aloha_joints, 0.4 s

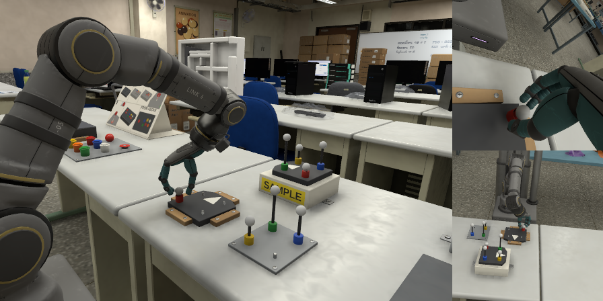R joints -16 25 -13 90 31 94 -140, 408 102 46, 0 0 -100, -73 69 0, 27, tips 13 20 105, 18 59 105, 3 59 105. Torso joints 327. Base. Camera 34 -434 326, 67 69 -28, 72 -69 2
[-0.272, 0.434, -0.233, 1.574, 0.540, 1.633, -2.450, 0.33, 0.013, 0.020, 0.105, 0.018, 0.059, 0.105, 0.003, 0.059, 0.105, 0.327, 0.000, 0.000, 0.000]

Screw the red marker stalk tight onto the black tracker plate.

[-0.274, 0.439, -0.231, 1.559, 0.543, 1.639, -2.438, 0.26, 0.013, 0.023, 0.105, 0.018, 0.058, 0.105, 0.003, 0.057, 0.105, 0.327, 0.000, 0.000, 0.000]
